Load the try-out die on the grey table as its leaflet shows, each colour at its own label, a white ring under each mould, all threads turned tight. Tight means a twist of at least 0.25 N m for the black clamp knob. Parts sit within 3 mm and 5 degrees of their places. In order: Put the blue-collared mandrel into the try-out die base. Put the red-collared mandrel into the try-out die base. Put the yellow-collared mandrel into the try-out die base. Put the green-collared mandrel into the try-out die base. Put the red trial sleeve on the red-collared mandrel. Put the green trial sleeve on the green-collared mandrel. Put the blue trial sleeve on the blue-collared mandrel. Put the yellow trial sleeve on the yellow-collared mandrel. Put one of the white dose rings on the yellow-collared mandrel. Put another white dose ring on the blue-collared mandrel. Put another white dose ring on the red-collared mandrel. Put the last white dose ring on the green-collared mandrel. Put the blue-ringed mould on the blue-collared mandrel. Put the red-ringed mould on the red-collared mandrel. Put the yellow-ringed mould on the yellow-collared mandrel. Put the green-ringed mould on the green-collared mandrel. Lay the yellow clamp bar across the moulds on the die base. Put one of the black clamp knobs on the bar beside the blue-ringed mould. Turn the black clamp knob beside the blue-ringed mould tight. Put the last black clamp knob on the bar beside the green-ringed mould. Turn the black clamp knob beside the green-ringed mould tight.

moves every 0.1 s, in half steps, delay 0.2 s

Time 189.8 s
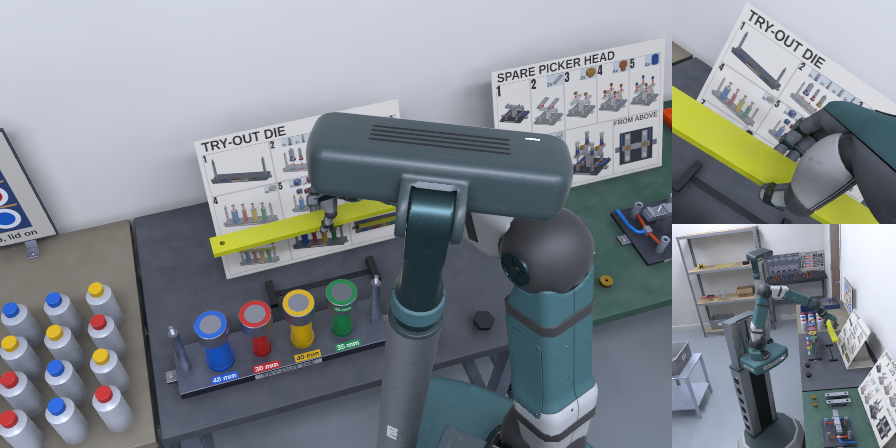C550 R489737449482598488472507596032t515524624i522570625m505571625e554648362

R501496498
B492500500
B479500500
B465500500
R498494493500500500500 B454500501
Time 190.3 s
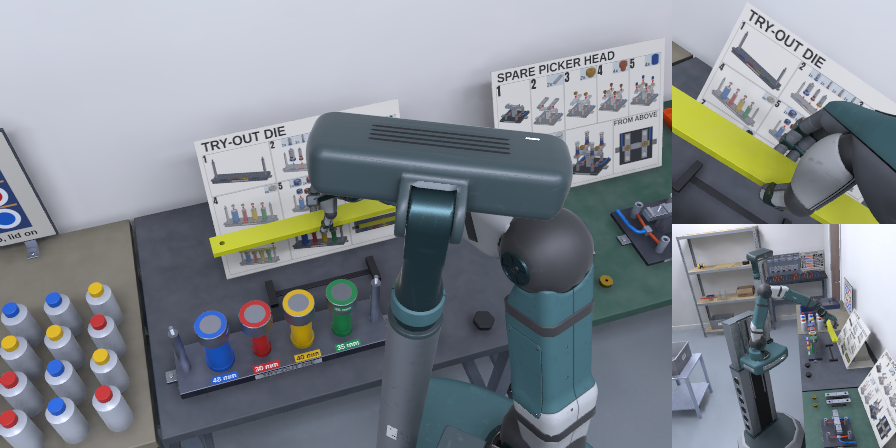C550 R488737449482597488472507596032t515524624i522570625m505571625e554648361

B446500500
B442500500
Rt506536486 B443500500
B447500500
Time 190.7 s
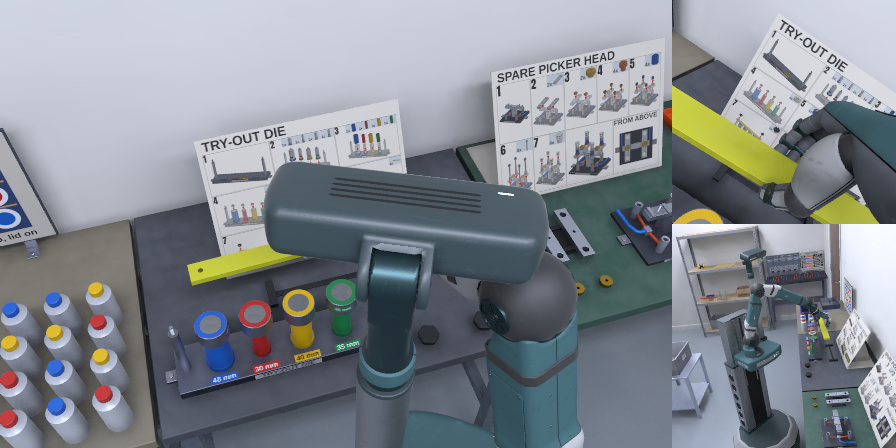C550 R479737432482597487472507596032t515524624i522570625m505571625e545648344

B456500500
B467500500
B482500500
hold
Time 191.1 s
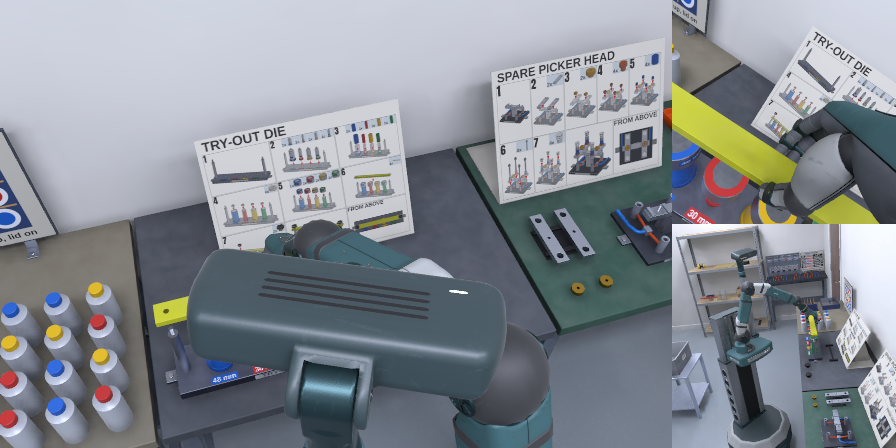C550 R468737411482598488472507596032t516524624i522570625m505571625e534648324

hold
hold
hold
hold
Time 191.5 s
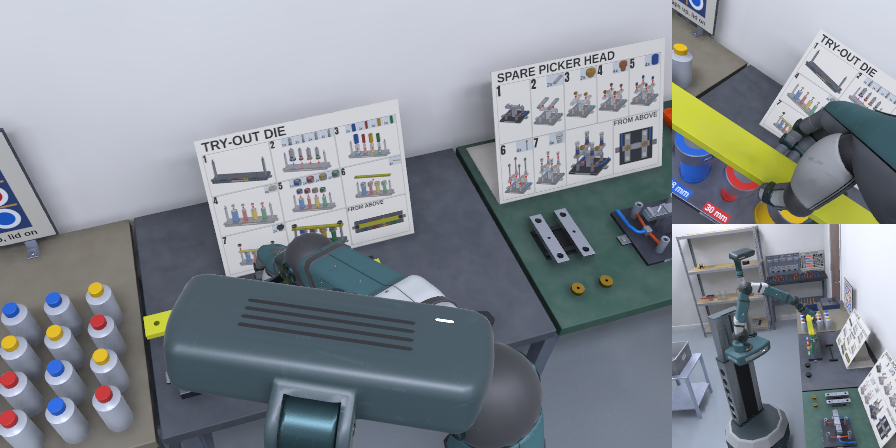C550 R466737407482598488472507596032t516524624i522570625m505571625e532648320

hold
R508506509501500498500
R513516516504500498500
R515522520
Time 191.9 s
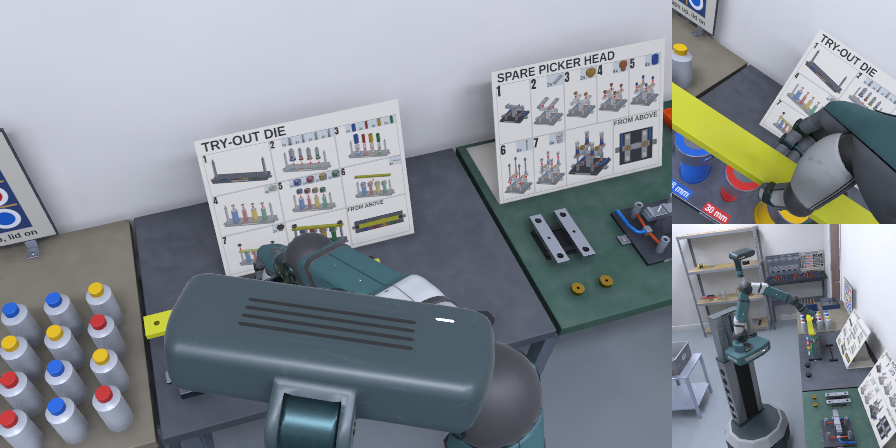C550 R467737407482598487472507596032t516524624i522570625m505571625e532648320

R515522517502500497500
R510512510
hold
hold
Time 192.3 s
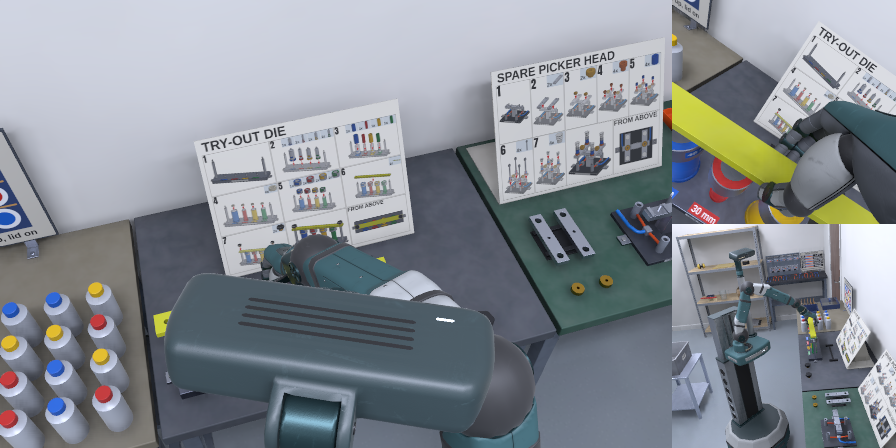C550 R469742411483598489472506596032t516524624i522570625m505571625e531649323

hold
hold
R498504499
R496510499500500500500
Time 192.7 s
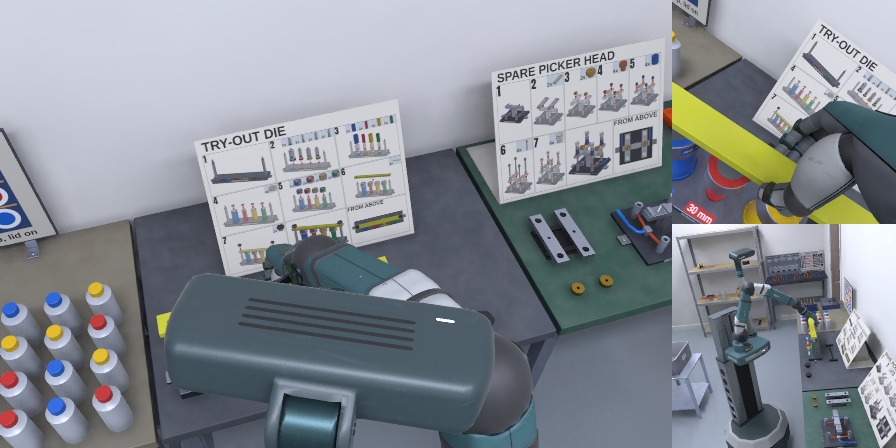C550 R470742412484598490472505596032t516524624i522570625m505571625e531649324

R497512500
R500510500
R501508498
R501506498
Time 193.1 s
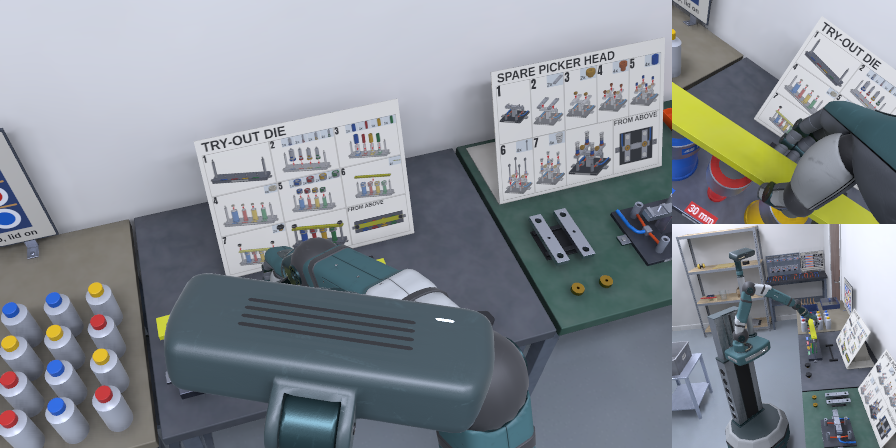C550 R469745412484598489472506596032t516524624i522570625m505571625e530649325

hold
R501498498
hold
hold
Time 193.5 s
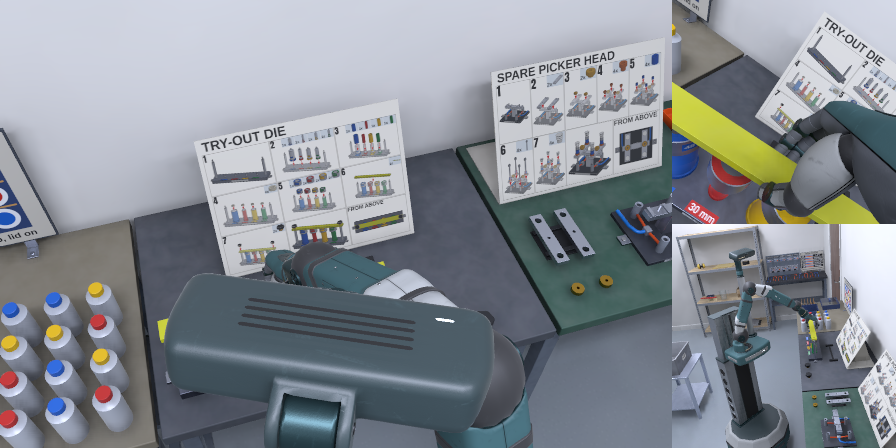C550 R469747412484598489472506596032t516524624i522570625m505571625e529650325

hold
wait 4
R500504497
R500510497
R498514499
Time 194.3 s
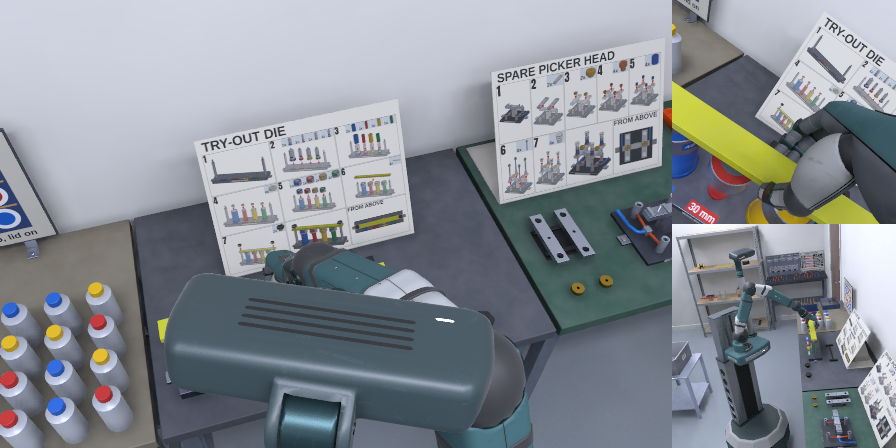C550 R469747412483598489472506596032t516524624i522570625m505571625e529650325

R500514500
R500506500500500500500
hold
R501498498
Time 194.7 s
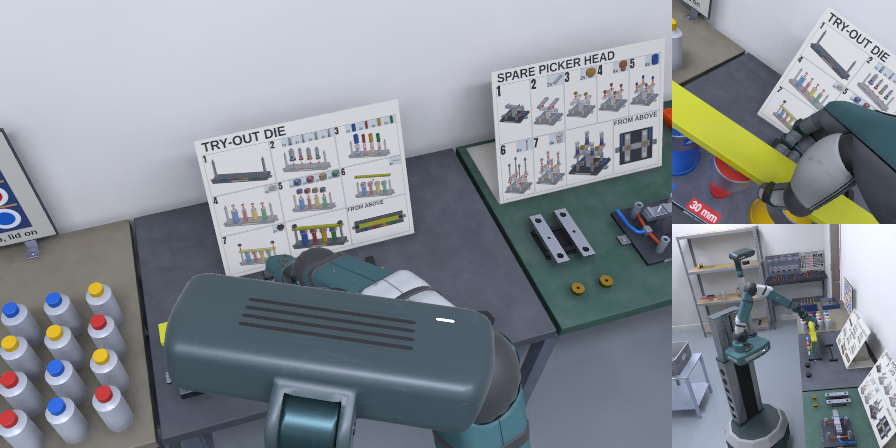C550 R469750411483598489472506596032t516524624i522570625m505571625e528650327

hold
R501500498t503528491i498481494m500490497
Rt501510498i499493499m500497499
Rt500499500i500501500m500501500
Rt500497500i501503500m500503500
Rt500495500i501505500m500505500
Rt500494500i500505500m500506500
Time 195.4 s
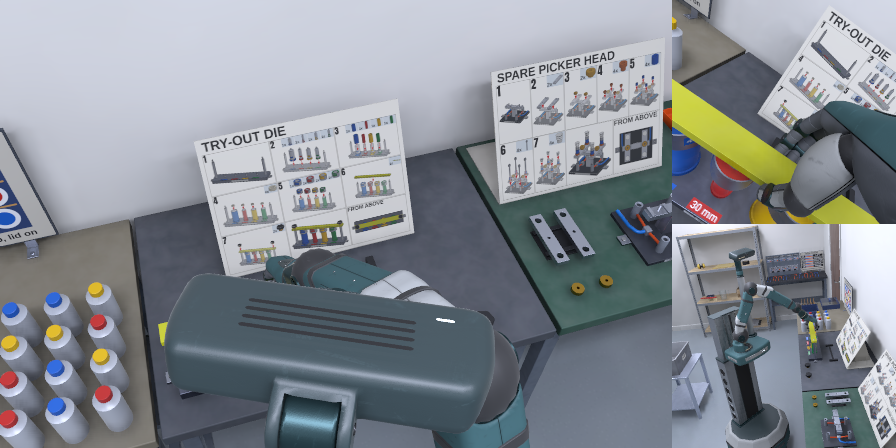C550 R469750411483598489472506596035t516522624i522572626m505573625e528650327

Rt499496500i499503500m500503500
Ri499501500m500499500
R500498500t499500500i499499500m500498500
R502484501
R504466501
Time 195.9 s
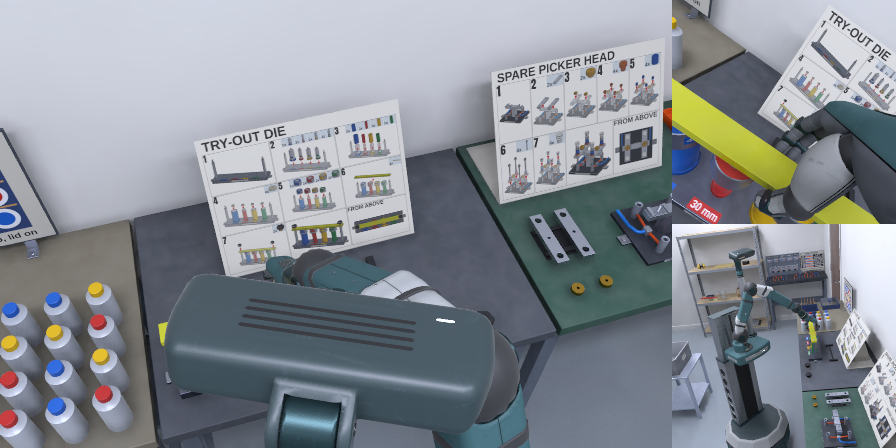C550 R469750411483598489472506596046t516517624i522577625m504578625e528650327

R516444505500504500500
R533430510500506500500t500497500i500504500m500504500
R559442516500510497500
R584464520501512496500
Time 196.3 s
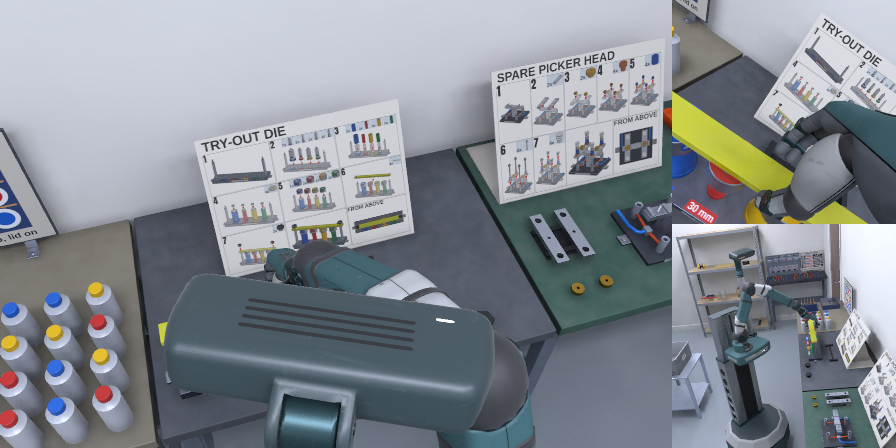C550 R470745411484598489472506596044t515517624i521576625m504576625e531649324

R596490520503508492500
R602510519506504489500
R604520513506504489500
R605522509505508491500
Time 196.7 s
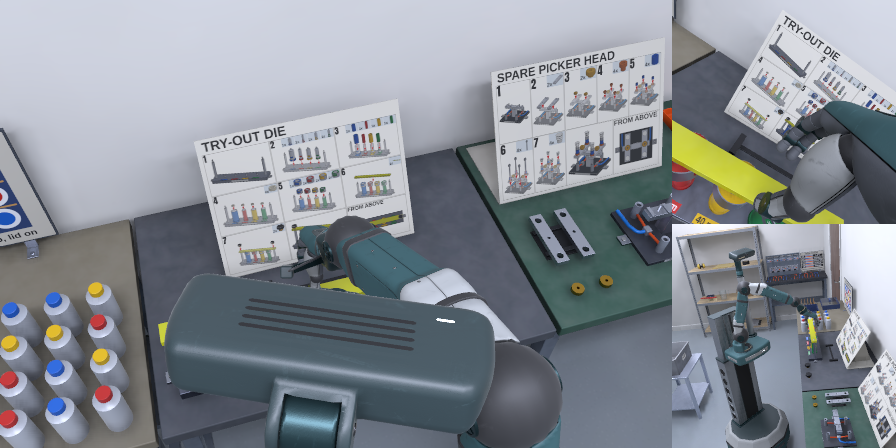C550 R487735416485599492480505598051t515514624i521580625m504580625e537647319

R606522505503510492500
R607524500502510491500
R605528496503508490500
R603532492504506488500
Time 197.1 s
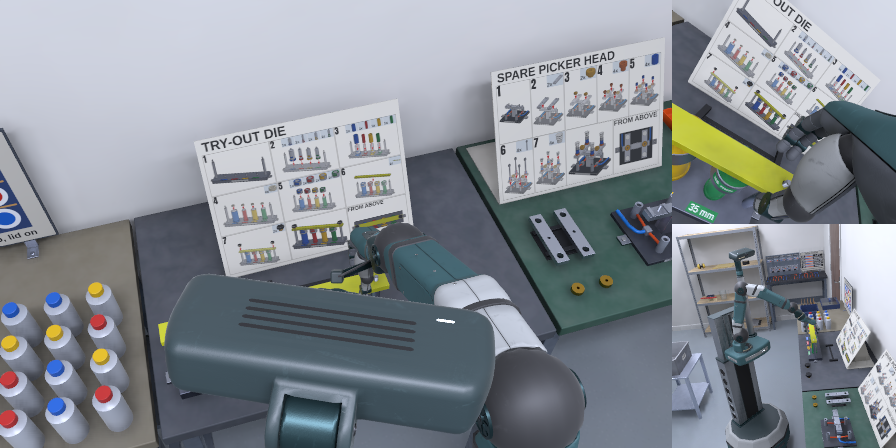C550 R509740418492600496486502599051t515514624i521580625m504580625e541646317

R596546489503508490500
R585564486502510494500
R564582487501510496500
R543592491500508497500
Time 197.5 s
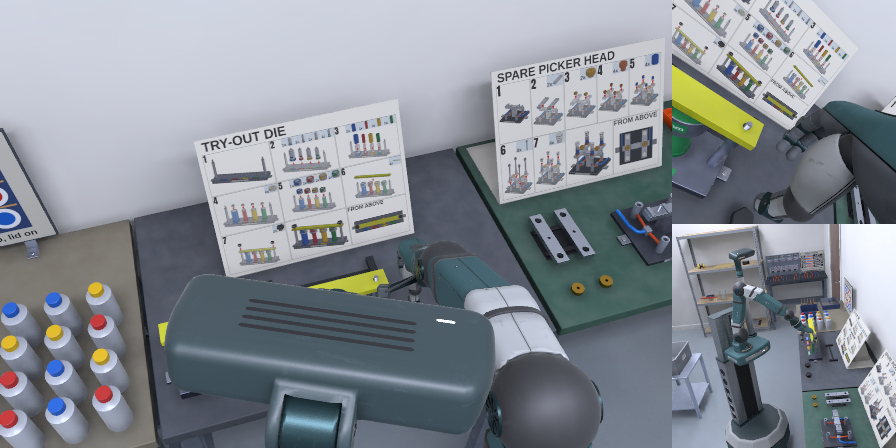C550 R530747417499600499492501600051t515514624i521580625m504580625e544646316

R524594496
R511588499
R506568499
R503544500
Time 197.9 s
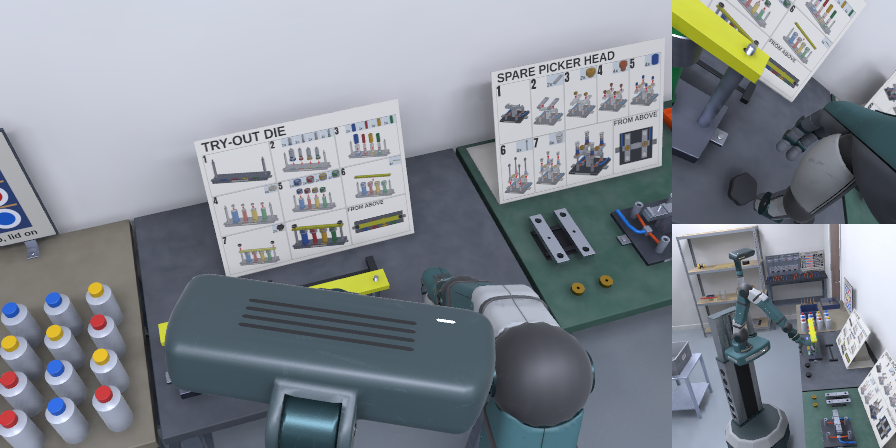C550 R539766415500600499498501600051t515514624i521580625m504580625e545649327

R501522498
hold
hold
hold
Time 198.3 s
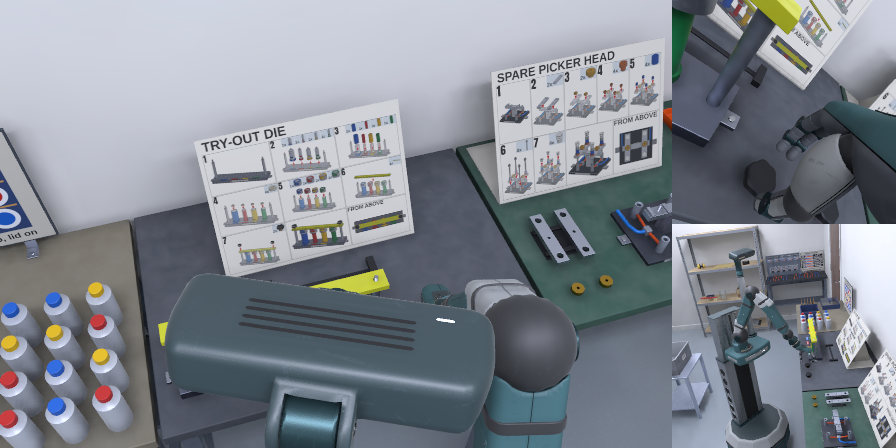C550 R540777415501600499498501600051t515514624i521580625m504580625e545652336

R497514500
R496528502t500502500i500499500
R499532502t501506500i500497500m500498500
R500530500t500501500i500499500m499500500
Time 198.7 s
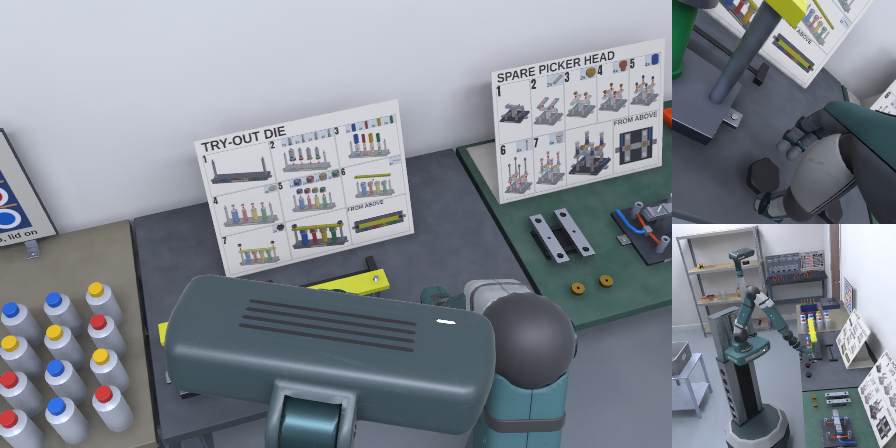C550 R539779415500600499497501600051t515514624i521580625m504580625e545653337

R500520500t500506500i500496500m500498500
Rt500498500i500499500
Rt500498500
Rt500504500i500495500m500494500
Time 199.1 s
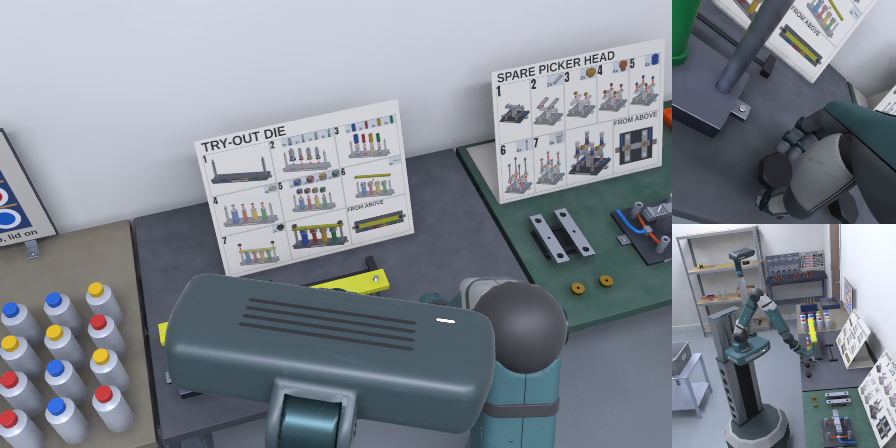C550 R539785416500600499497501600044t515519624i521577625m504579625e544656343

Rt500510500m500489500
Ri500495500m500493500
Rt500499500i500499500m500498500
Rt500504499i500496499m500499499
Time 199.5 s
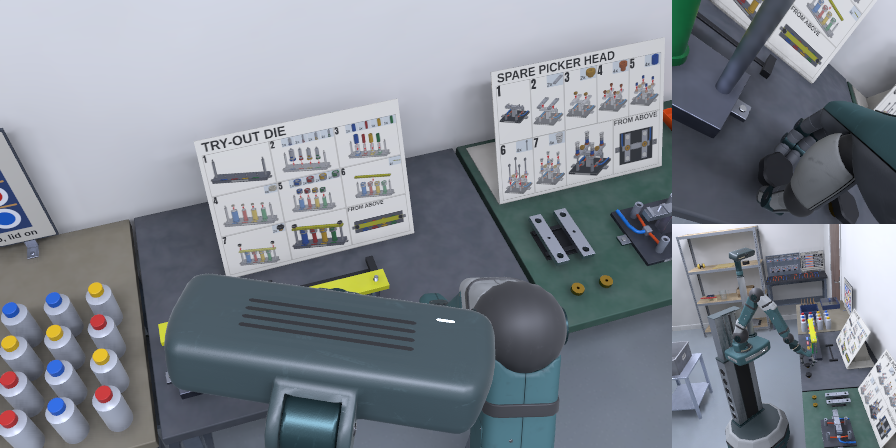C550 R539785416500600500497500600036t515522625i521573626m504572626e544656343

Rt501511497i500492498m500497498
R501496498t501517496i500490497m500496498
R498482499i499490498
R497464498m500495499
R492440494500498500500
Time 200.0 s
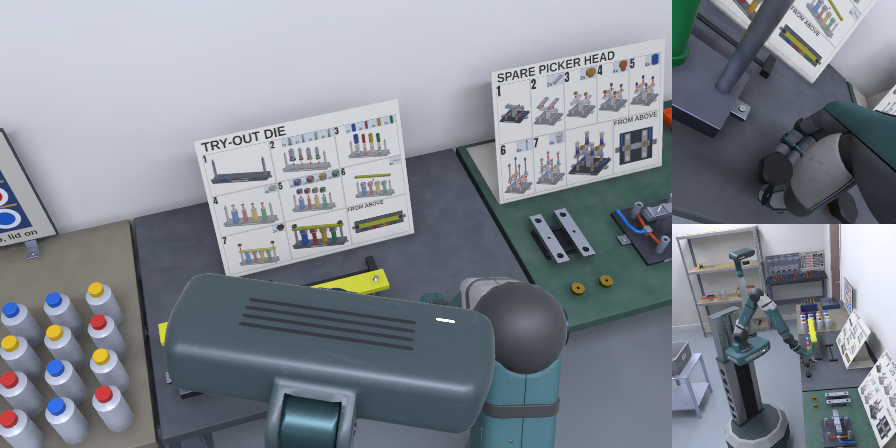C550 R539784415500600499497501600034t515522624i522572625m504571625e544656342

R486418486500496500500i500489498
R476408476500494500500
R463410466500490500500
R452418454500486500500
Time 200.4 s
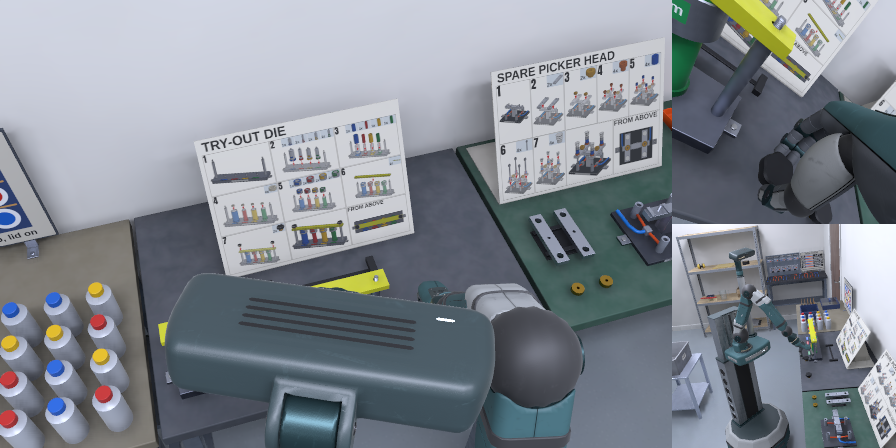C550 R537769413500600500495500600034t515523624i521572625m504571625e544650331

R445426447500484500500
R437434445499482502500
R427442450499480502500
R412452469497476500500
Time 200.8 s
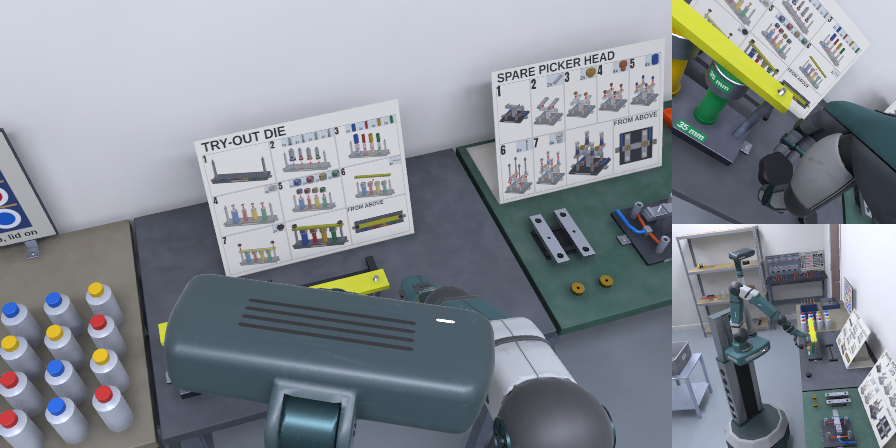C550 R527752403501600501485499599034t515523624i522572625m504571625e544645309

R399460489497472500500
R391472506499474502500
R388482516499476502500
R385490519499476502500
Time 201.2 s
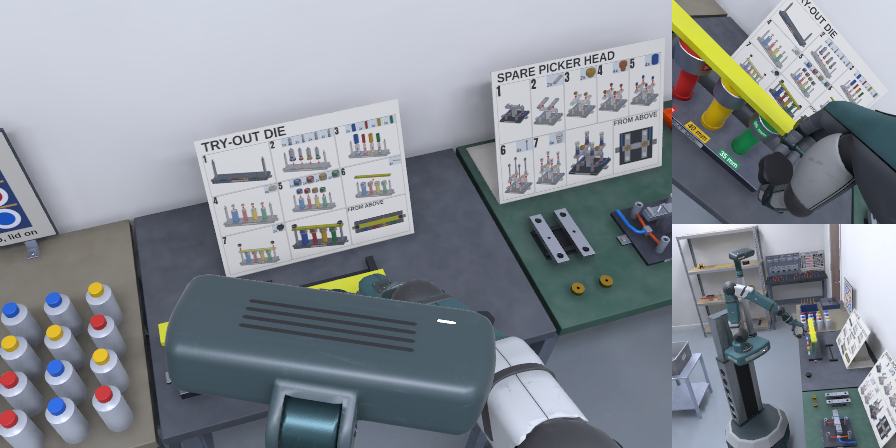C550 R509742397501600500467500594034t515523624i522572625m504571625e546644299

R385496519502478501500
R387498518502478501500
R386500515502480501500
R386502512500482503500
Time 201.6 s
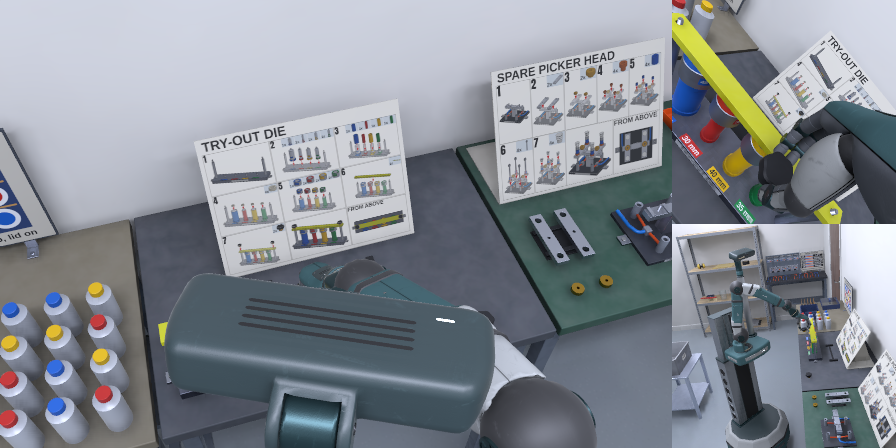C550 R486740401501600500451500587034t515523624i522572625m504571625e541645309

R385502506499482502500
R385500501500480500500
R386500496502482501500
R388502490500482503500
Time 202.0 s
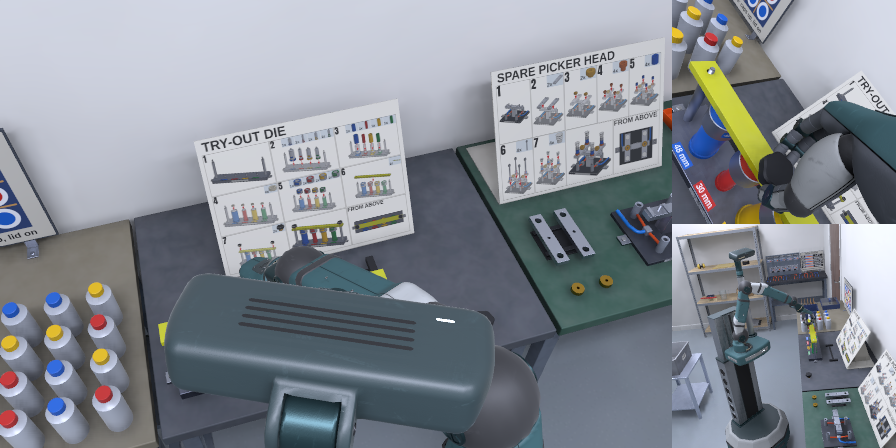C550 R462740404501600500439501579034t515523624i522572625m504571625e531647319

R389502486500482503500
R395502481502484501500
R404504480500486503500
R427504483500490503500
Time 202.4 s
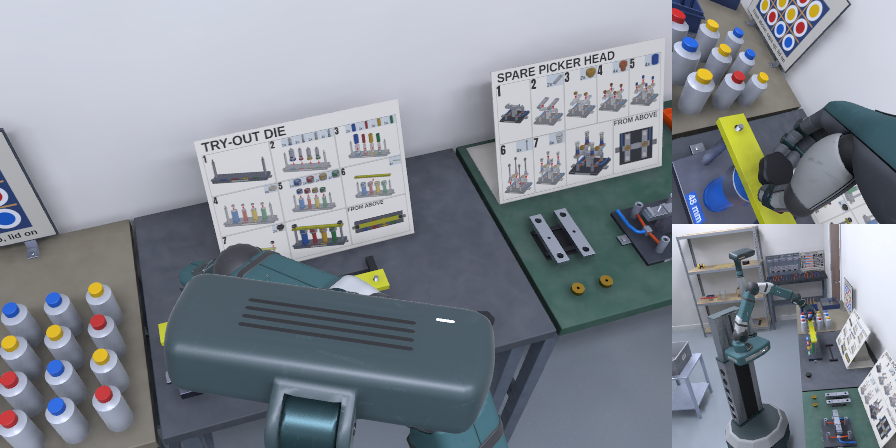C550 R439740402501600500429501570034t515523624i522572625m504571625e520652326

R452504487502492501500
R475502490
hold
R497500498
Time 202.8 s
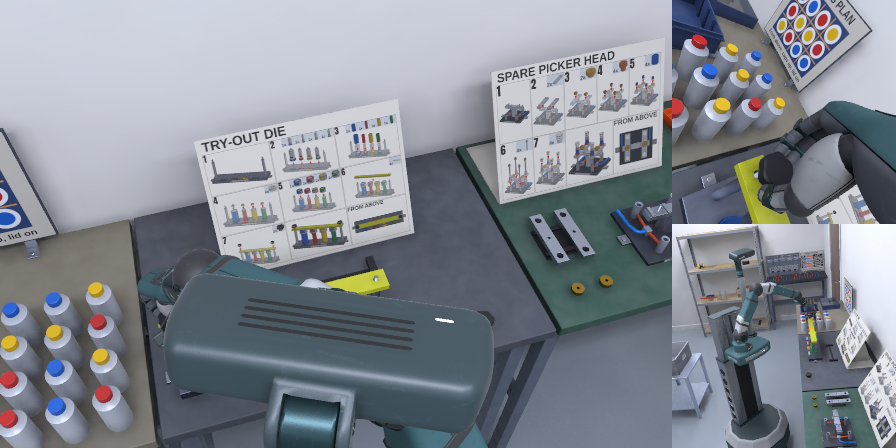C550 R426740399501600500424500565034t515523624i522572625m504571625e512656328

hold
R500500500500500500500
hold
R500500500
R499502502
R499506502
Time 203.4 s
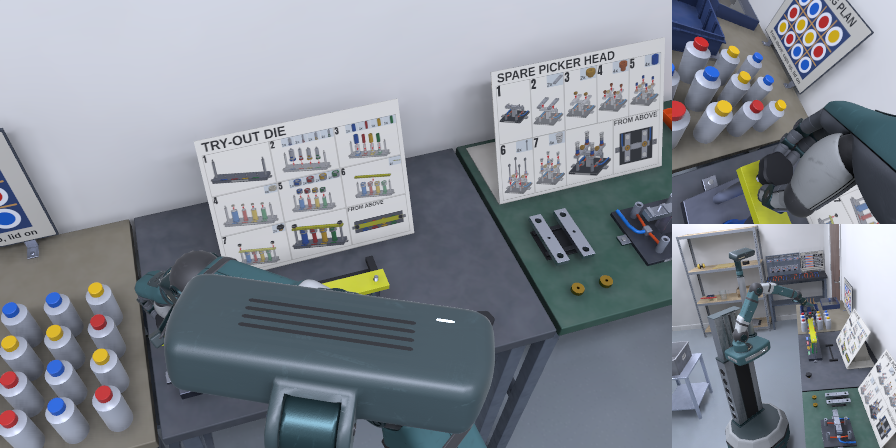C550 R425740398500600500424500565034t515523624i522572625m504571625e512657328

R500508500
R501508498
R501508498
R500508500
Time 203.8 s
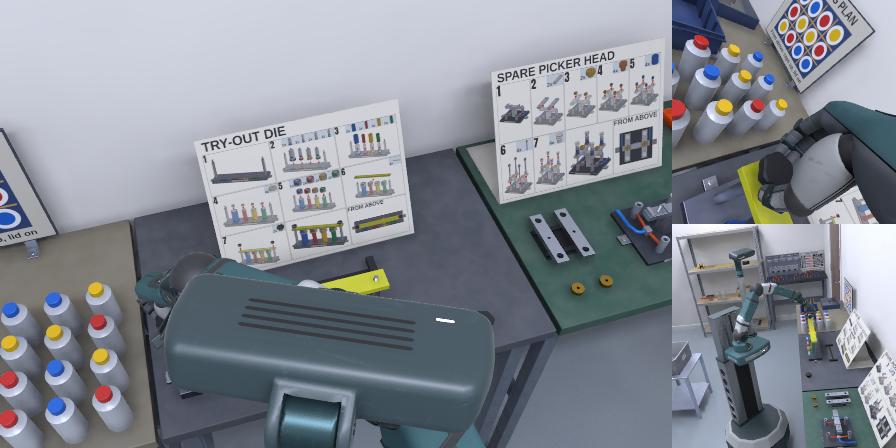C550 R424742398500600500424500565034t515523624i522572625m504571625e511657329

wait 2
Rt502511498i499492498m500496499
Rt501504500i500497500m500499500
Rt500499500i500501500m500501500
Rt500497500i500503500m500503500
Rt500495500i500505500m500505500
Rt500495500i500505500m500506500
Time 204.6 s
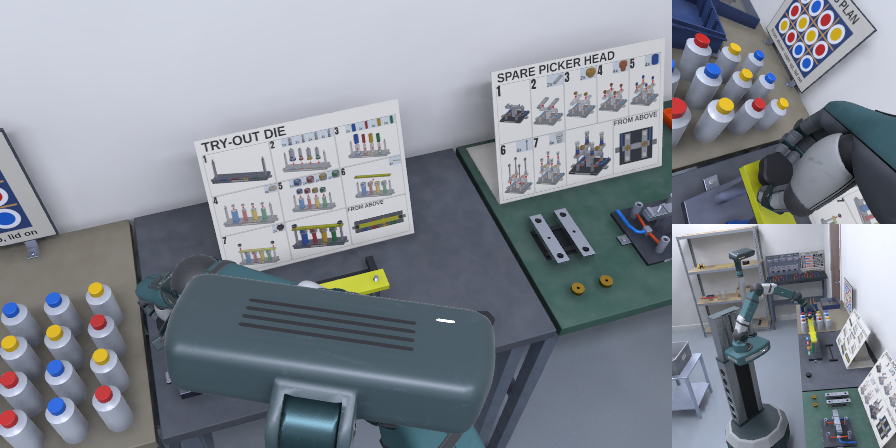C550 R424743398500600500424500565035t515521624i521572625m504571625e511657329

Rt500497500m500504500
hold
R501500498
R504500485500498500500
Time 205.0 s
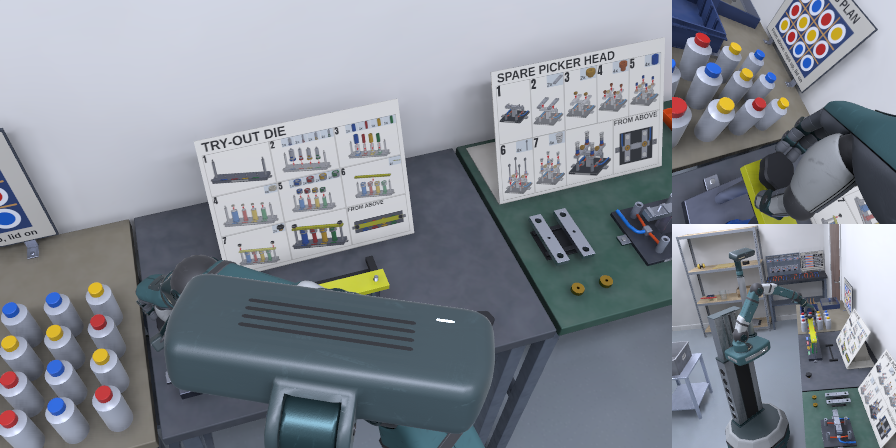C550 R424743398500600500424500565047t515516624i521578625m504578625e511657329

R512498479
R534498509500506500500
R551500545500512500500t500502500m501499500
R520500559500510500500t501506499i499492499m500497499
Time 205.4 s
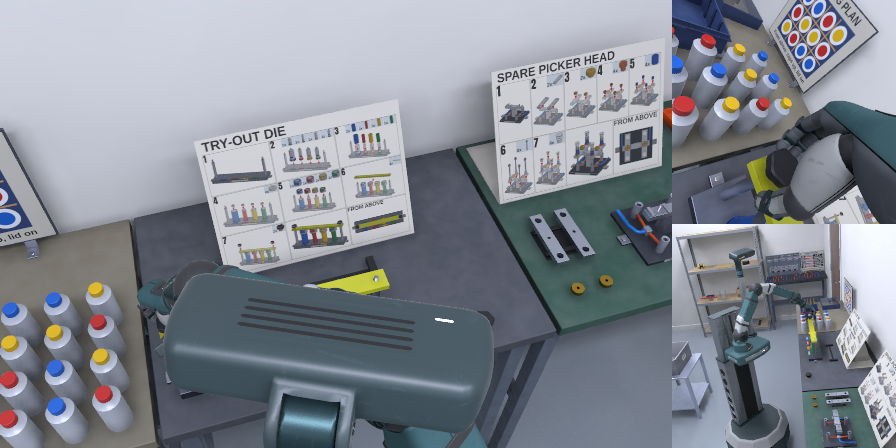C550 R426743396500600501423500564050t515516624i522582626m504582626e512656328

R473500550t501511499i499490499m500497499
R452502506500496500500t501516498i499490499m500495499
R452500457500488500500t500498501i500499501m500496501
R448496436500484500500t504495501i500502501m500498501
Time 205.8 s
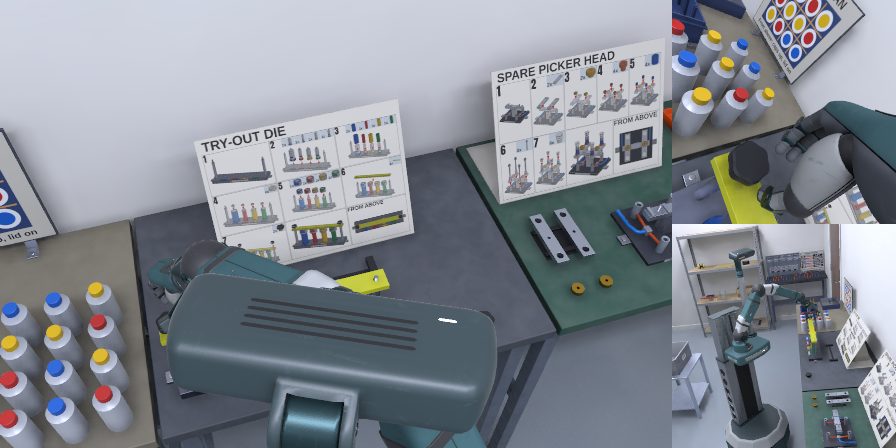C550 R426743406500600500427500568037t515524623i521574625m504577625e511659332

R441498433500486500500t509496501
R482500440502492501500t513507501
R540500453t506505500
R564496497499508502500t503502500
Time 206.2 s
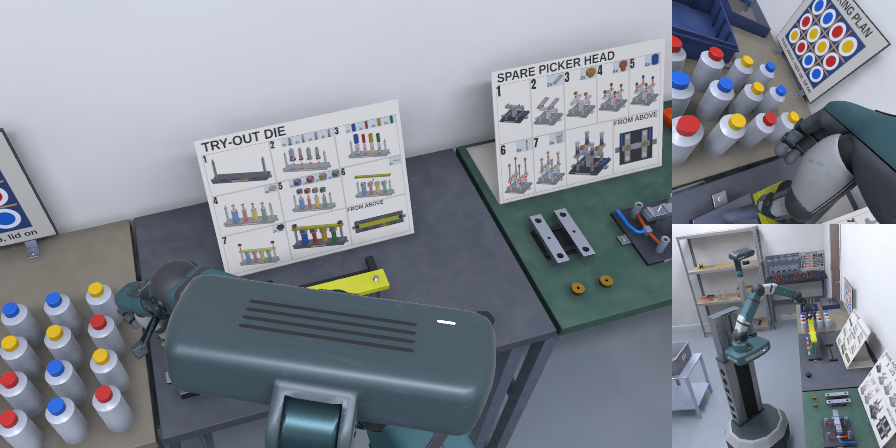C550 R416744393501600500420501560043t512517624i521574626m504574625e507659330

R553498542500514500500t500501500
R555504569498516499500t499500500
R567504573498518499500t499500500m497488498
R529502564i498491499m499488498
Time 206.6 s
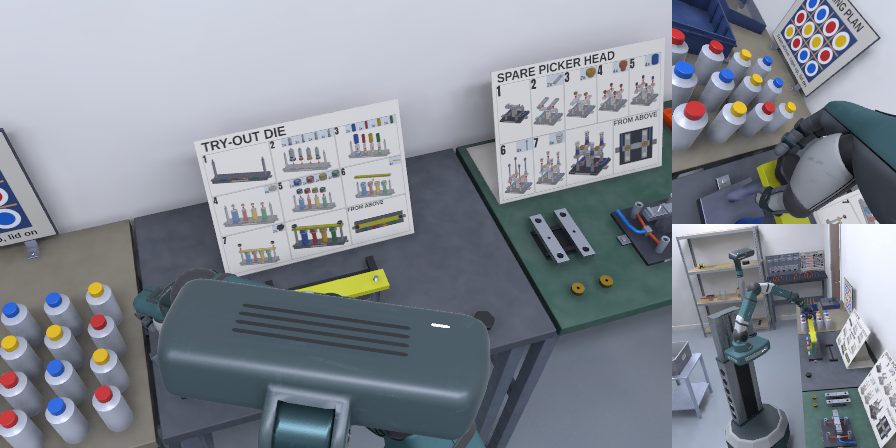C550 R425743395500600501423499564047t516519624i522578626m506585627e513655326

R469500549498502499500i499491499m500497499
R443506508500494497500i500498500m500501500
R450502460500488500500
R451494436502486501500i500501500
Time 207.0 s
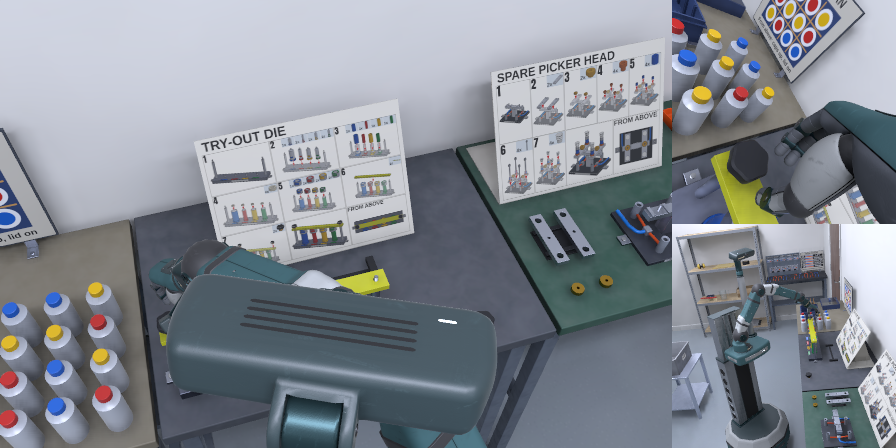C550 R426744406501600500427501568039t515519624i521573625m504572625e511659332

R444496433502486501500t509505500
R483500441502490501500t509511500
R540502453500498500500t503505500
R562496496499508502500t500501500
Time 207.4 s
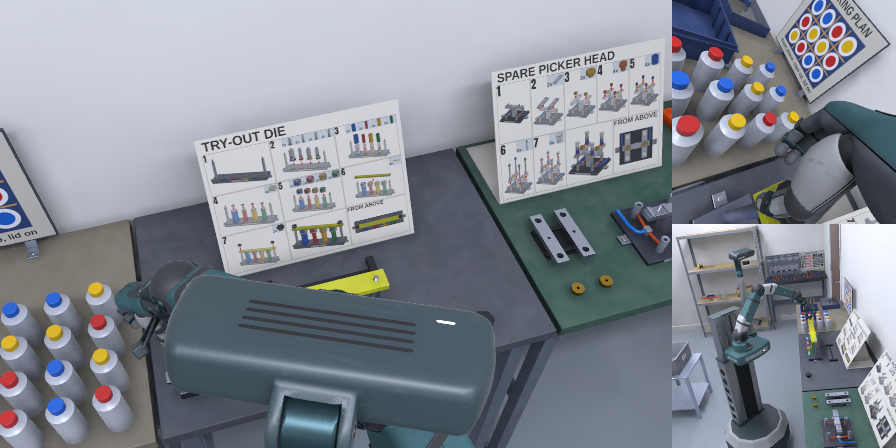C550 R416744393501600500420500560041t514518624i521574625m504574625e507659330

R552498544500514500500t499499500
R555504569498516499500
R567504571498518499500m498489498
R529502564i498491499m499489498
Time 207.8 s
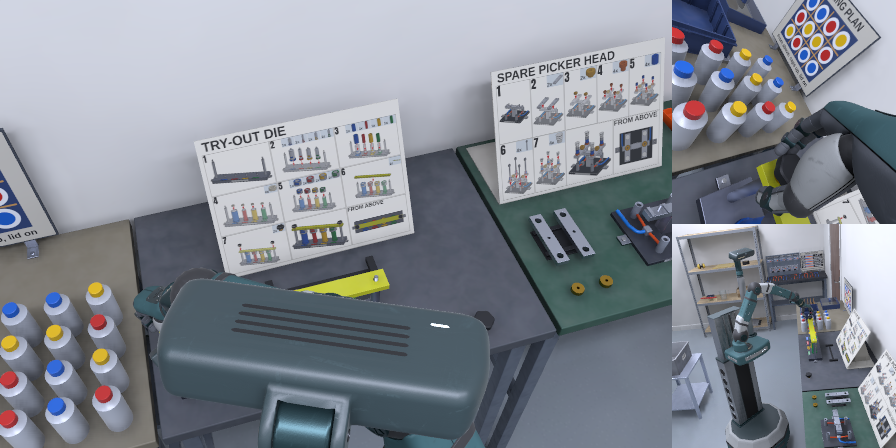C550 R425743395500600501423499564046t516520624i522578626m506584626e513655326

R470500550500502500500i499490499m500498500
R444506507500494497500i500498500
R448502459500488500500m500502501
R451494436502486501500
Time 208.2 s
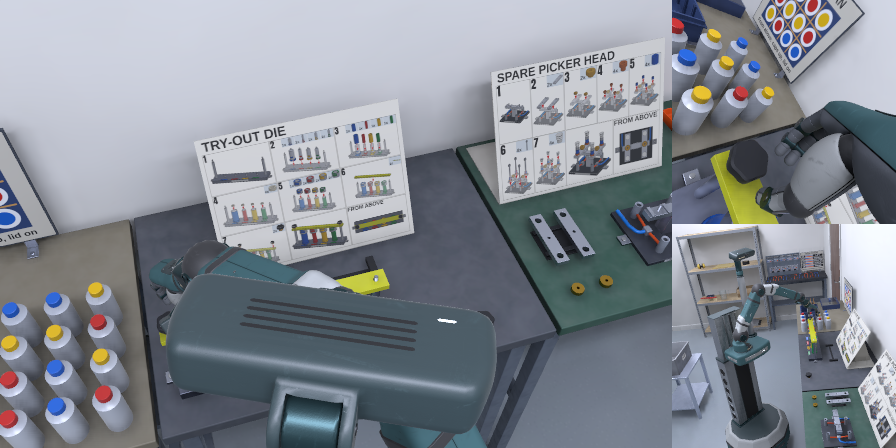C550 R426744406501600500427500568038t516519624i521573625m504573625e511659332

R444496433502486501500i500501500
R483500441500492500500t509510500
R540502455t503504500
R561496497500506503500t500501500
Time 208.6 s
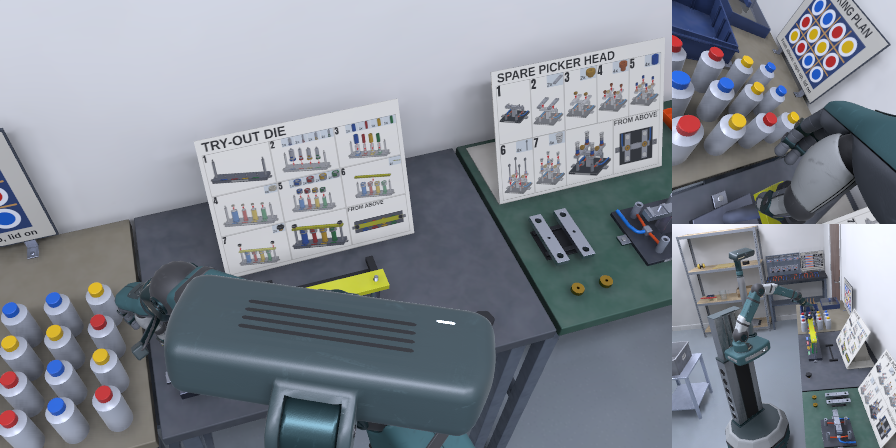C550 R416744393501600500420500560041t515518624i521574625m504574625e507659329

R553498542500514500500
R556504567498516499500
R564504571498516499500m498488498
R529502564498512499500i498491500m499489498
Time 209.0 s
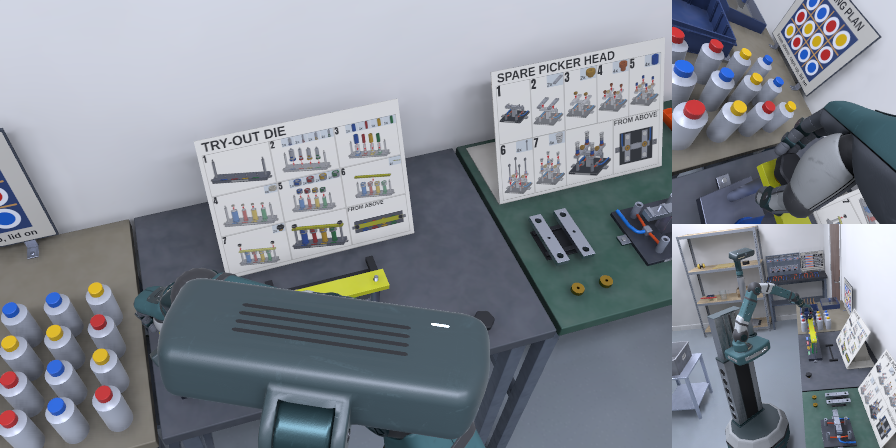C550 R425743395500600501423499564047t516520624i522578626m506585627e513655326

R469498549500502500500i499490499m500497499
R444504507500494500500i500498500m500501500
R450502460500488500500
R451496436502486501500
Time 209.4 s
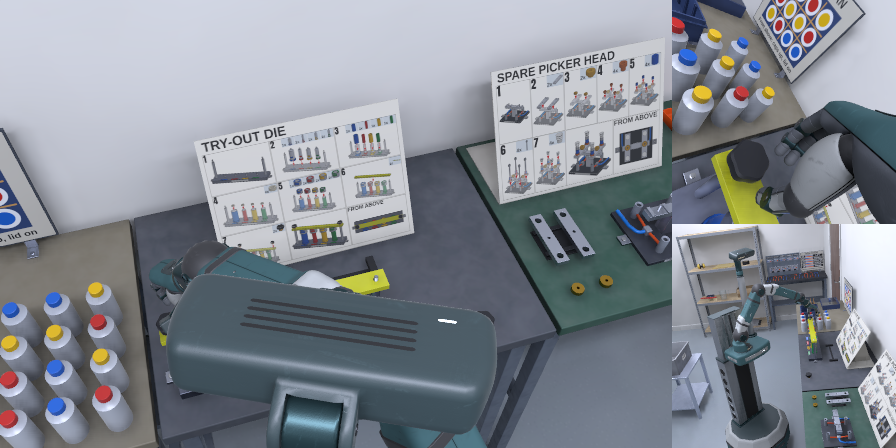C550 R426744406501600500427500568038t515520624i521573625m504572625e511659332

R444498433502486501500
R482500442500492500500t509510500
R539500454t503504500
R561496494500506500500t500501500
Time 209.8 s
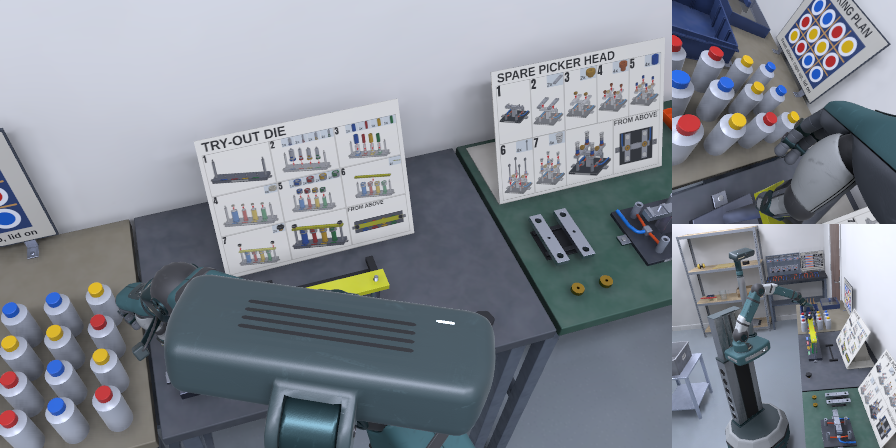C550 R417744395500600501421500561043t513516625i521574625m504574625e507659329

R553498542500514500500
R555504569498518499500
R565504572498516499500m498489498
R529502564498510499500m498489498
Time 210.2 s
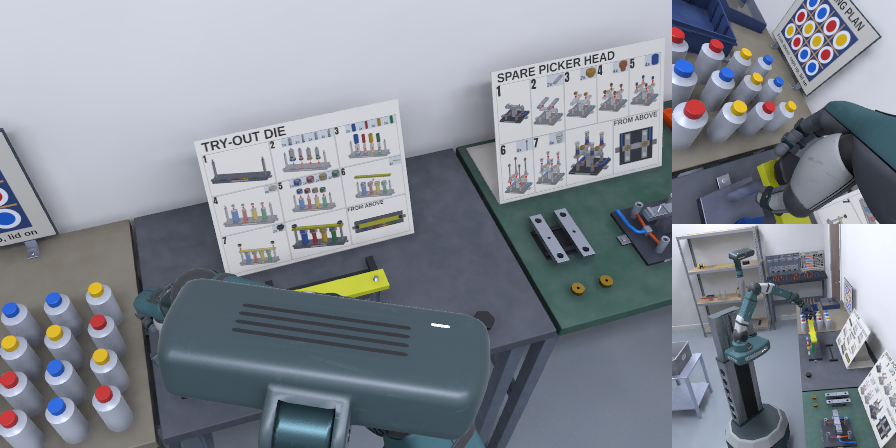C550 R425743395500600501423499564046t516520624i522578626m506584626e512655326

R469500549500502500500i499491499m499497500
R442504505500494500500i500498500m500501501
R449502457500488500500
R451494436502486501500i500501500
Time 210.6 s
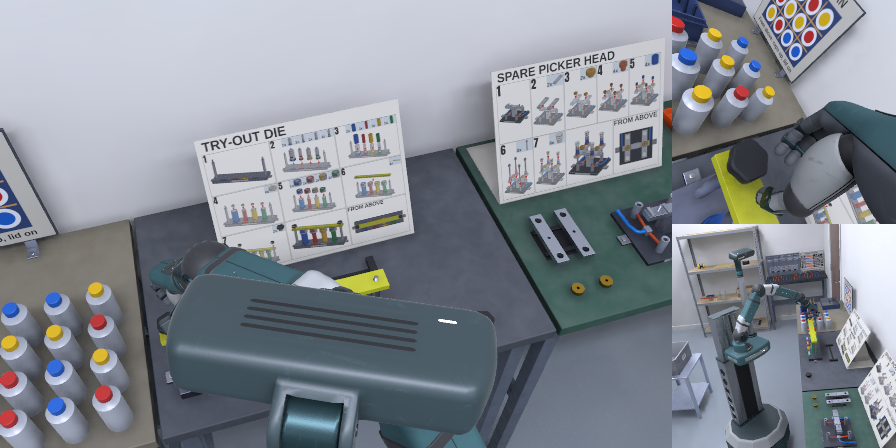C550 R426744406501600500427501568038t515520624i521573625m504573625e511659332

R445496434502486501500
R482500442500492500500t509510500
R539502454t503504500
R562496496500506500500t500501500
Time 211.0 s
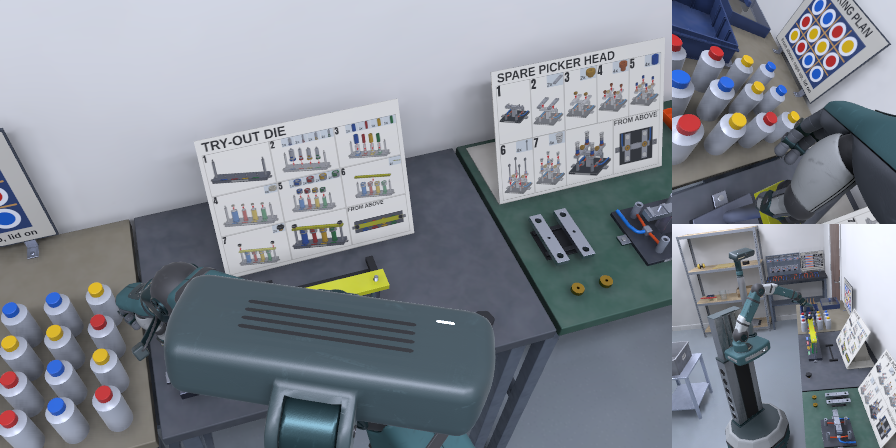C550 R416744393501600500420500560041t514518625i521574625m504574626e507659329

R553498542500514500500t499499500
R555504569498518499500t499499500
R569502567498518499500m496488498
R557502540m498488498
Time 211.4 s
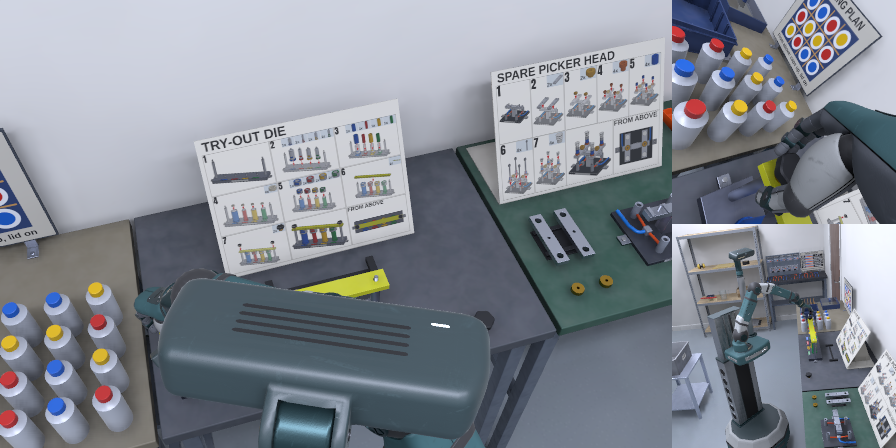C550 R425744395500600501423499564046t516520625i522578626m507585627e512655326

R523500516i499489499m500497499
R502502507i500498500m500501500
R502500504
hold
